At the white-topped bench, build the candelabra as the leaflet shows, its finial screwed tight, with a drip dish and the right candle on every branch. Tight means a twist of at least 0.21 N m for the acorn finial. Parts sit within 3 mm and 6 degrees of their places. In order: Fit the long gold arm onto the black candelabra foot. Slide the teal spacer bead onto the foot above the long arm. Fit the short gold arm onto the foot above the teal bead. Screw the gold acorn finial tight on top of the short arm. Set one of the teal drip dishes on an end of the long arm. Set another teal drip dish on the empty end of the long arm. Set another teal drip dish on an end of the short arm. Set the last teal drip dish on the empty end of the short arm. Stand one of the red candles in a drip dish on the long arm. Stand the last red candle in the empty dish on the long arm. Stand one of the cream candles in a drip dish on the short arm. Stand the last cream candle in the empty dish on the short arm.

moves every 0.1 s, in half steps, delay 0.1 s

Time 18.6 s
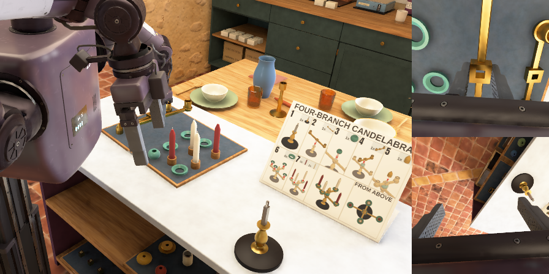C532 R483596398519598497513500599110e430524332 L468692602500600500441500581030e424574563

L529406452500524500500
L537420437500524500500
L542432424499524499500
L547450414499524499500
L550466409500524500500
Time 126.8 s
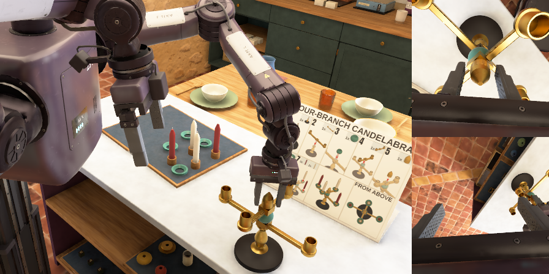C532 R483596398519598497513500599110e430524333 L550672452499600500400499503044e509570505

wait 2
L497500500499500499460
L497500500499500499460
L499498501500500500460
L499498501500500500460
L496498501500500500471
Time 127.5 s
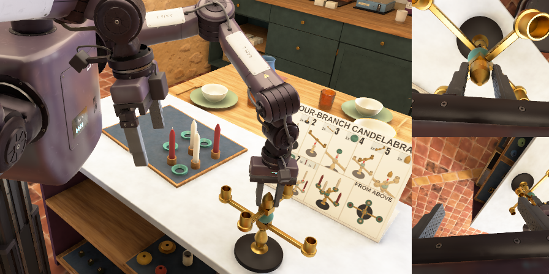C532 R483596398519598497513500599110e430524333 L550672452500600499400500503029e509570505

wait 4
L497498500
hold
hold
hold
L497498500500508500500
L497498500500518500500
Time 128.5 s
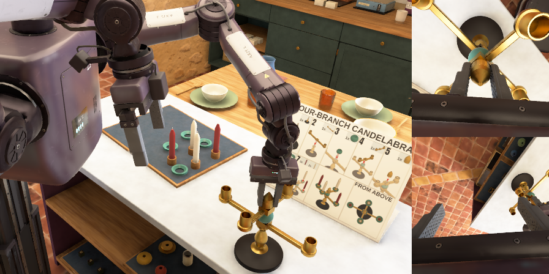C532 R483596398519598497513500599110e430524333 L550672452500600500400500503029e509570505

L497498500500526500500
L497498503500526500500
L497498503500518500500
L497498500500512500500
L497498500500510500500
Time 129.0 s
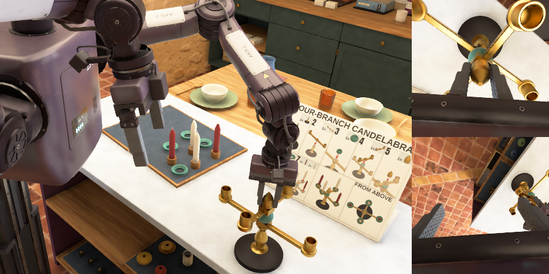C532 R483596398519598497513500599110e430524333 L550672452500600500402500521029e509569505

L497498500500512500500
L497498500500518500500
L497498500500524500500
L497498500500528500500
L497498500500530500500
